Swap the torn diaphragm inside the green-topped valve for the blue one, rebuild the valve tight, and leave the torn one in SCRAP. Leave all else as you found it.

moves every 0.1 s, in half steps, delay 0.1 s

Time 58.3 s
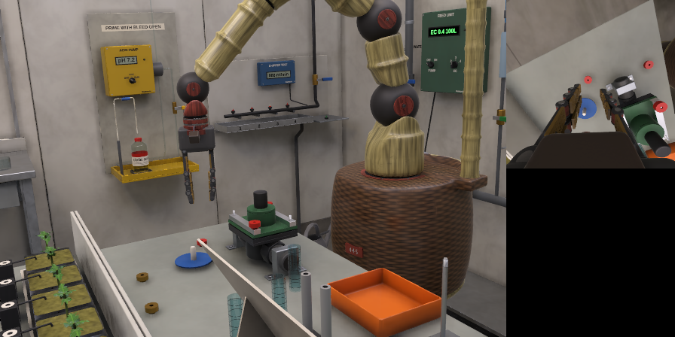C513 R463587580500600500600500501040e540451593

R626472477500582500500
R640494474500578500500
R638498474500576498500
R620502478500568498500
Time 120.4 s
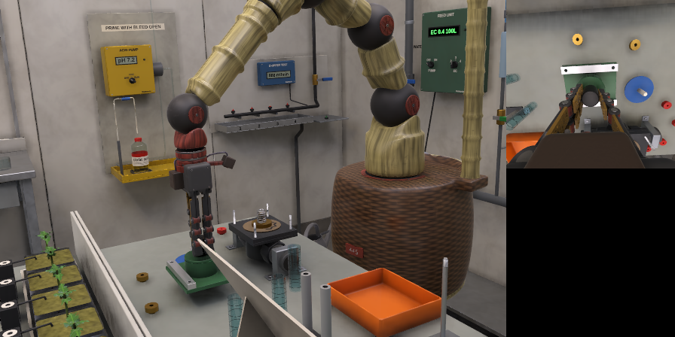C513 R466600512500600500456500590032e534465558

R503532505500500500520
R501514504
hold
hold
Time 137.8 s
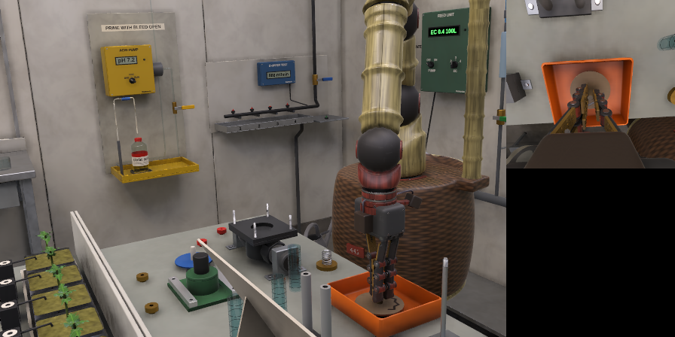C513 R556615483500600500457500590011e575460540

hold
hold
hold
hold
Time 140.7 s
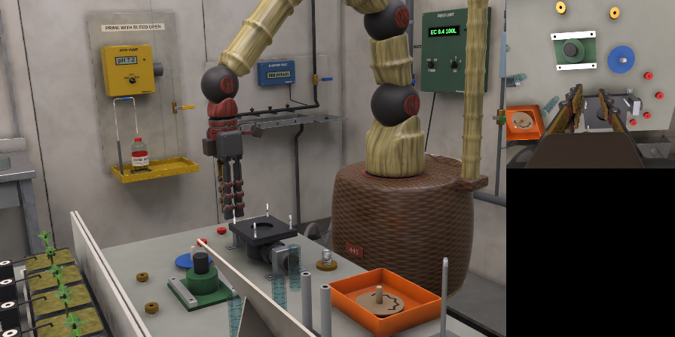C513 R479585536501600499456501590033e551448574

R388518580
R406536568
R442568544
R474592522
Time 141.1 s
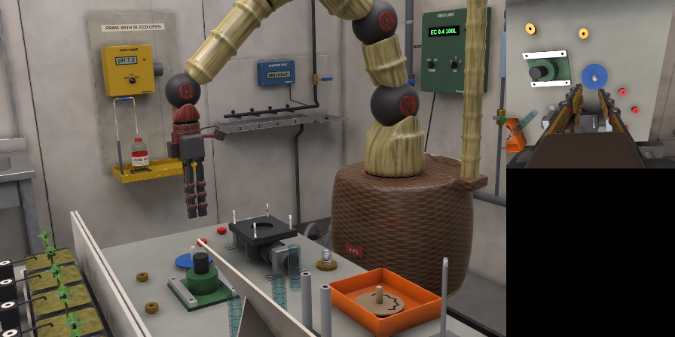C513 R458590550501600499456501590033e537455579

R495588507
R500560500500500502500
R502528500
R504508501
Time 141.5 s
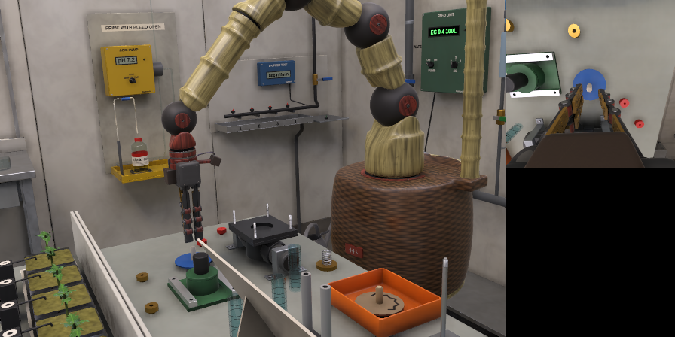C513 R456606552501600500457500590033e528463577

hold
hold
hold
hold
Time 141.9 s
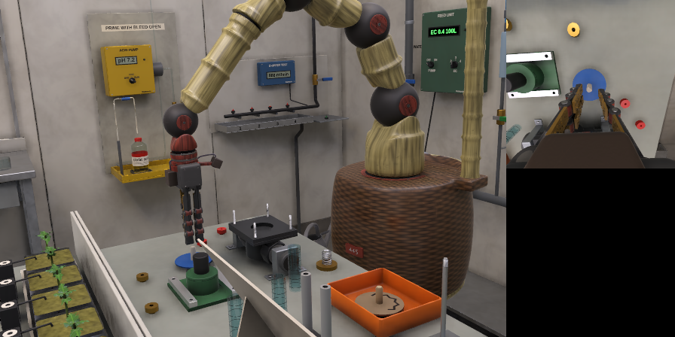C513 R456606552500600500457500590033e527464577

hold
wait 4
R504496499
hold
hold
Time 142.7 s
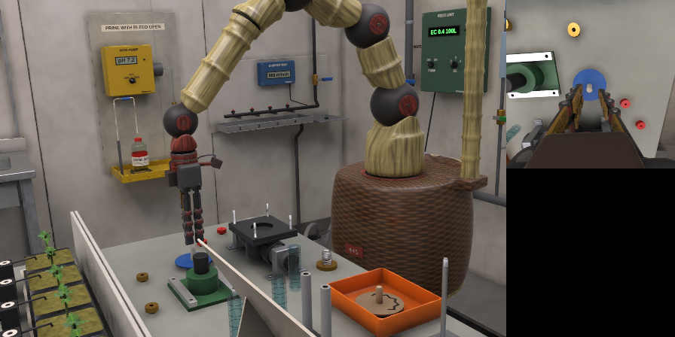C513 R456606552500600500457500590033e527464577

R502498500
hold
R502510500
R504532497
R505548497
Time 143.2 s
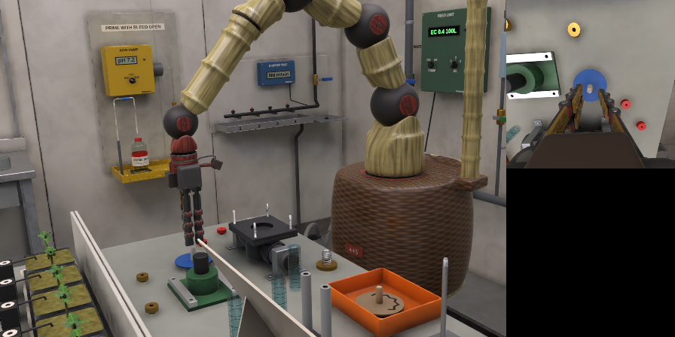C513 R456608552500600500457500590033e527464577

R505546497
R502528500
R504512501
R502498502
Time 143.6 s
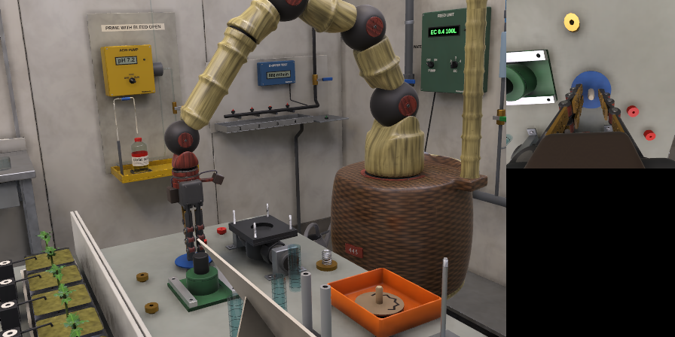C513 R456616551500600500457500590033e523469575

hold
R502496502500500500475
hold
hold
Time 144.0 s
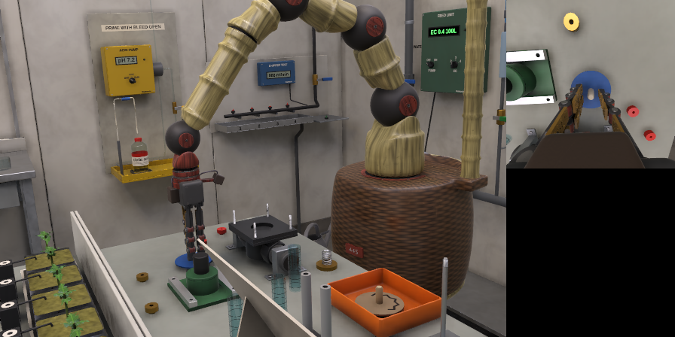C513 R457616551500600500457500590033e523469575

hold
R502496500
hold
hold
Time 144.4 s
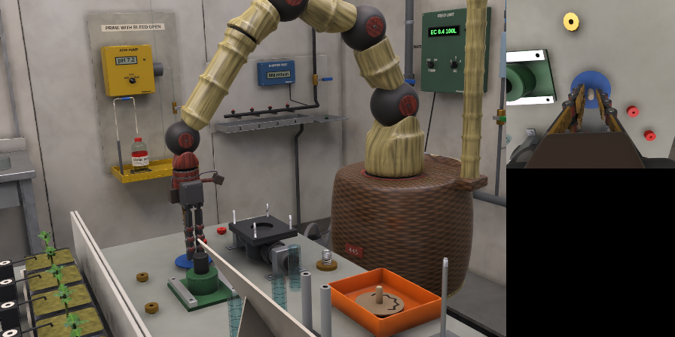C513 R456616551500600500457500590020e523469575

hold
hold
hold
R502496500500500500495
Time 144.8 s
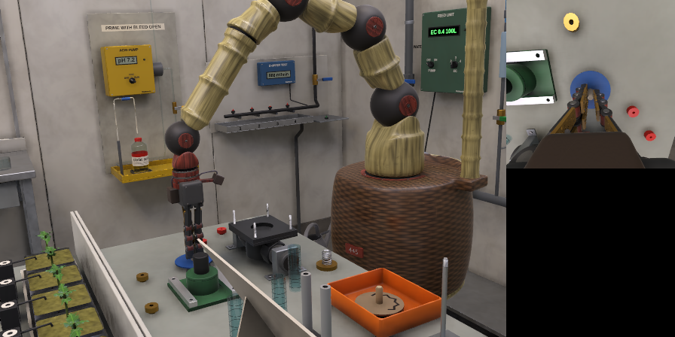C513 R456616551500600500457500590011e523469575

hold
hold
R502496502
hold
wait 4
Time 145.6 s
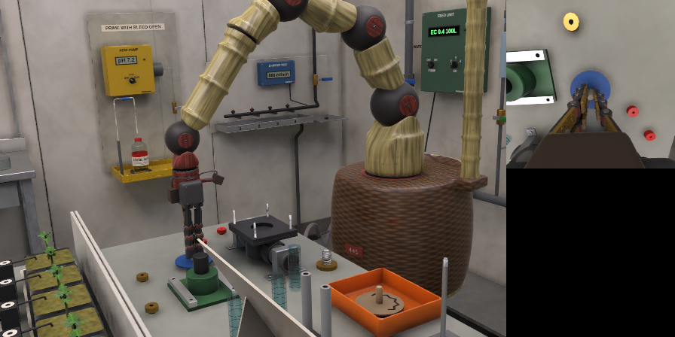C513 R456616551500600500457500590011e523469575

R502468500
R502436500
R500396500
R504376501
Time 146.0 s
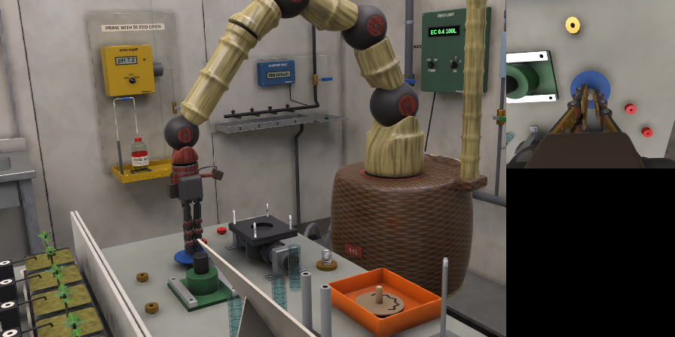C513 R456611551500600500457500590011e526466576

R504370501
R512380500
R539414502
R572442504
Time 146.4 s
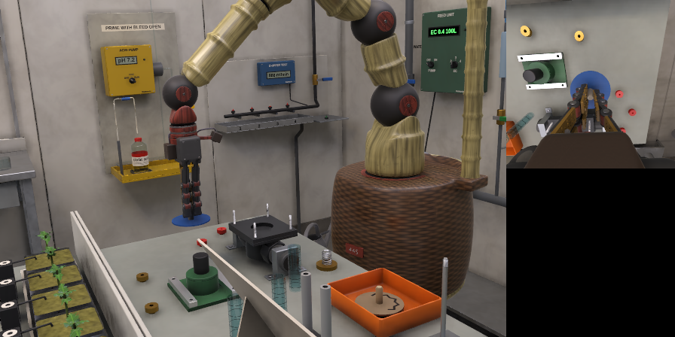C513 R457587551500600500457500590011e537454580

R610474508
R631486510
R637496511
R628502509
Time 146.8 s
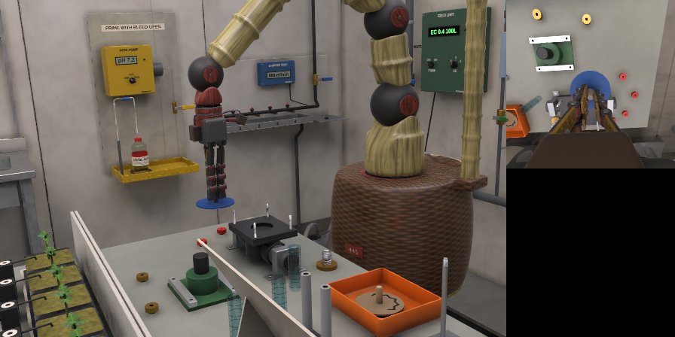C513 R476580552499600500457500590011e553445583

R606524507
R579546507
R544554503
R517544503
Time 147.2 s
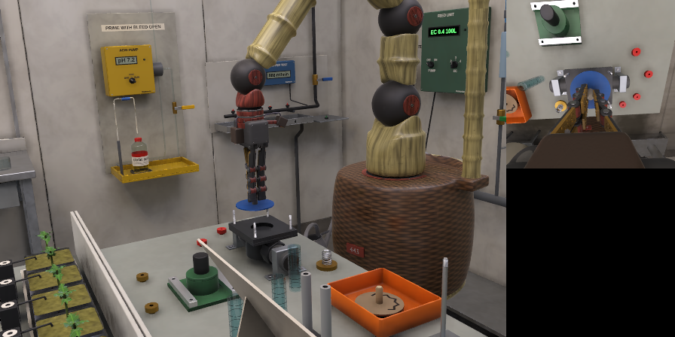C513 R498585553499600500457500590011e564442586

R505522503
R503506504
hold
hold
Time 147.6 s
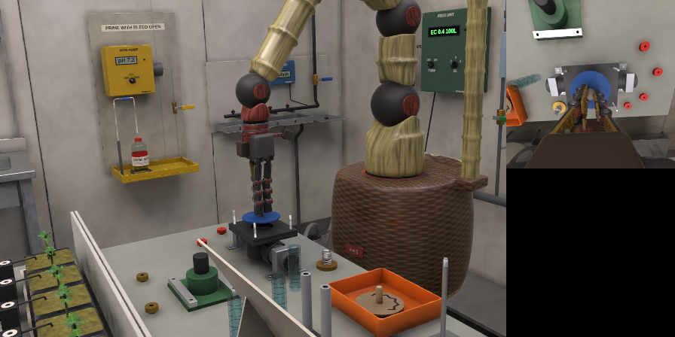C513 R500591553500600500457500590011e562443584

hold
hold
hold
hold
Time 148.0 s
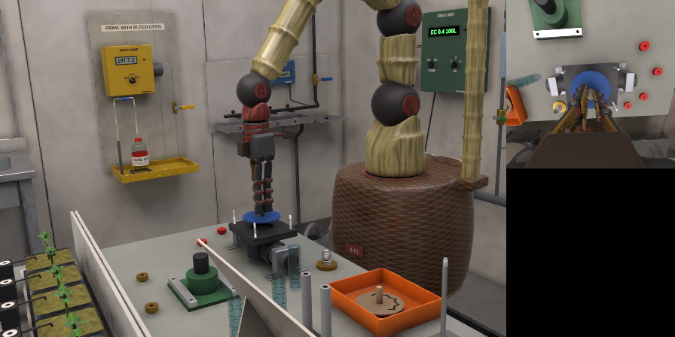C513 R500591553500600500457500590011e562443584

hold
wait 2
R500498502
hold
hold
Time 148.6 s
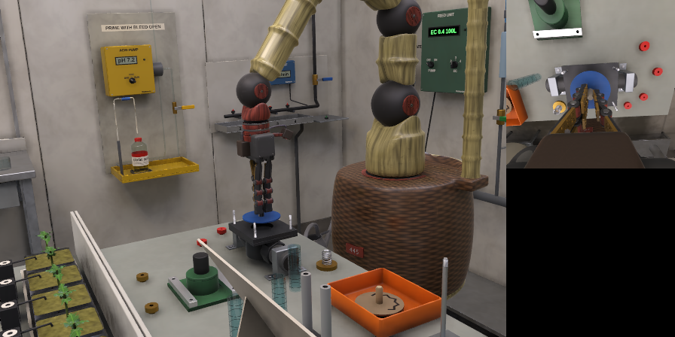C513 R500591553500600500457500590011e562443584

hold
R501506506
R499516506
R499522506
R498518502
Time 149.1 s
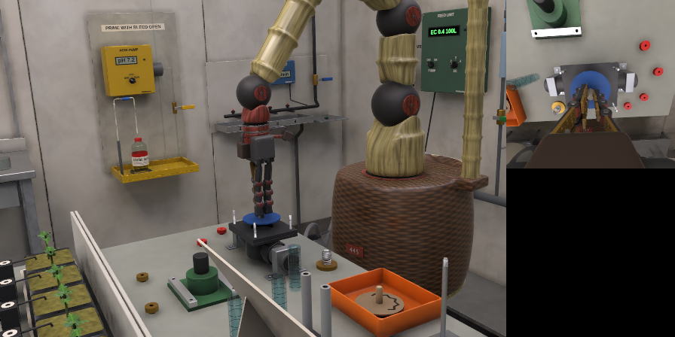C513 R500593554501600500457500590011e561444584

R502514502
R502512502500500502519
R502508502
hold
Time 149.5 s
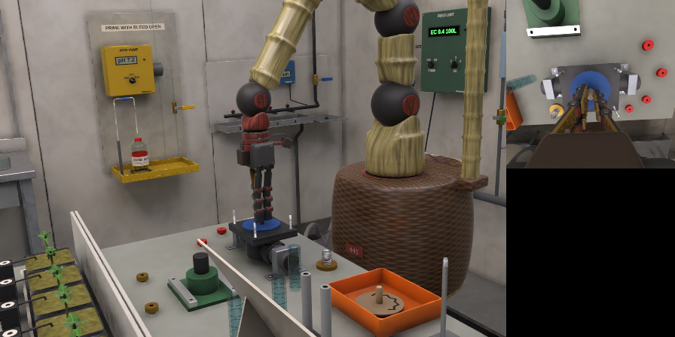C513 R500597554500600500457500590011e558446583

hold
hold
hold
hold
hold
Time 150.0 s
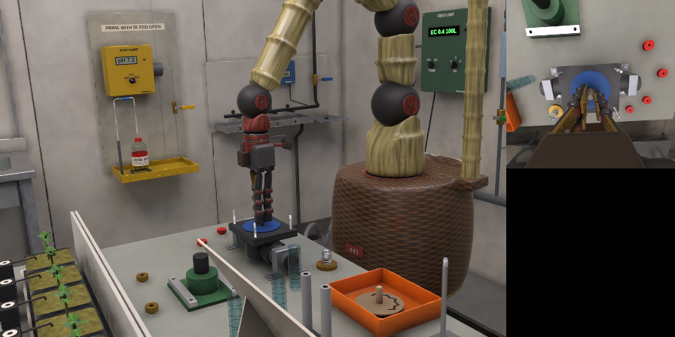C513 R500597554500600500457500590014e558446582

hold
hold
hold
hold
R500484502
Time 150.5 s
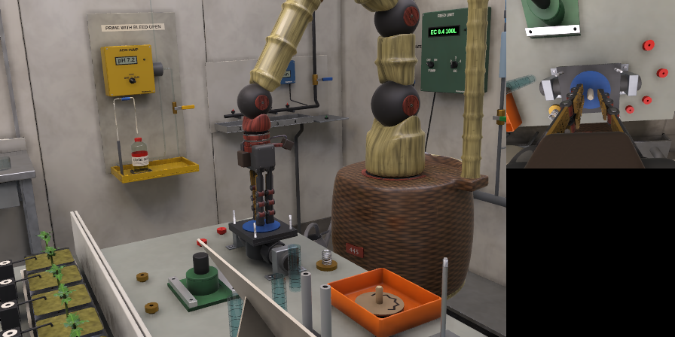C513 R500597554500600500457500590030e558446582

R500470502
R500458502
R504456501500500500536
R512450498
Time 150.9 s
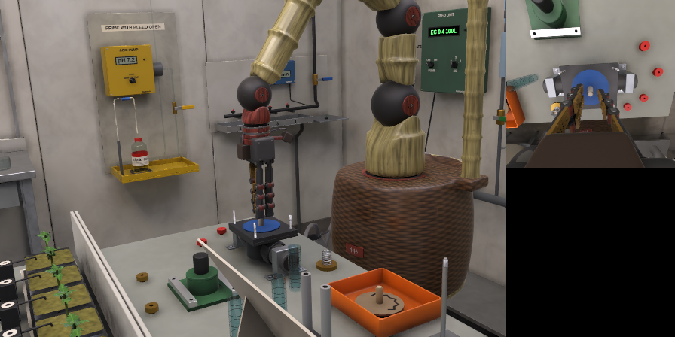C513 R500592554500600500457500590030e561444584

R525450491
R551464478
R575484467
R598496458
